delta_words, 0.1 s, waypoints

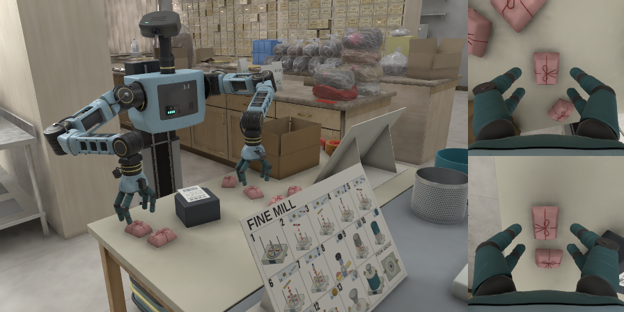R -316 529 1027, 0 100 1, 61 -1 80, 72, tips 19 -44 131, 19 44 131, -19 43 131, -19 -44 131. L 56 528 1273, 0 100 1, -93 0 -38, 72, tips 19 44 132, 19 -44 131, -19 -44 131, -19 44 131. Base. Camera 1396, -1 33 95, 100 3 0

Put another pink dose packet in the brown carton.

R down 47 tipaway 0 open 1t500500500i500500500m500500500r500500500 L down 47 away 1 tipaway 0 open 1t500500500i500500500m500500500r500500500 B500500500
